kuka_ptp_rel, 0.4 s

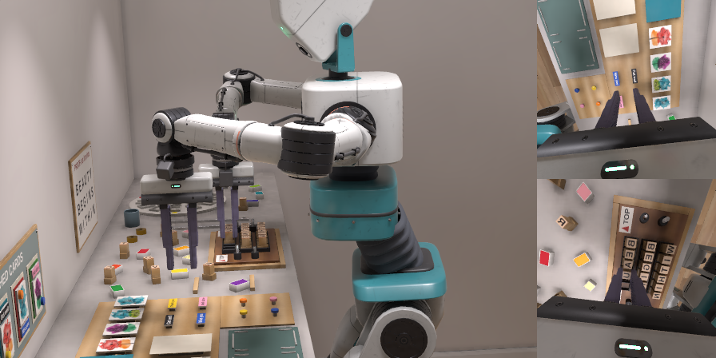R joints 98 22 -101 118 92 -79 -4, 340 -44 873, 1 0 -100, -99 -15 -1, 18. L joints 128 81 -121 119 -82 93 -44, 359 380 942, 0 0 -100, 99 15 0, 31. Torso joints 326. Base. Camera 24 1797 1422, 11 -97 -22, -99 -11 -4

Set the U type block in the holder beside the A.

R: PTP_REL {A1 -0.51, A2 0.00, A3 -0.43, A4 -0.07, A5 -0.67, A6 0.34, A7 0.00}
R: GRIP(31.5)
